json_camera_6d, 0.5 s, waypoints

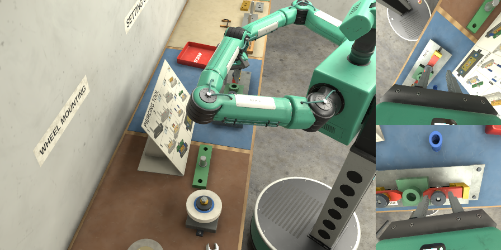R 236 -248 1762, 0 71 71, 9 -70 71, 50. L 182 -188 1523, 0 70 71, -98 16 -15, 40. Base. Camera 2056, 0 -71 -71
{"right": {"position": [0.236, -0.248, 1.762], "rotation": [-0.996, -0.064, 0.068, 0.093, -0.703, 0.705], "gripper": 0.050}, "left": {"position": [0.182, -0.188, 1.523], "rotation": [0.218, 0.693, -0.687, -0.976, 0.157, -0.152], "gripper": 0.040}, "base": [0.000, 0.000, 0.000]}

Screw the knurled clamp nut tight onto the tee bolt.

{"right": {"position": [0.236, -0.249, 1.761], "rotation": [-0.981, 0.136, -0.140, -0.195, -0.692, 0.695], "gripper": 0.027}, "left": {"position": [0.182, -0.187, 1.524], "rotation": [0.219, 0.694, -0.686, -0.976, 0.157, -0.152], "gripper": 0.040}, "base": [0.000, 0.000, 0.000]}
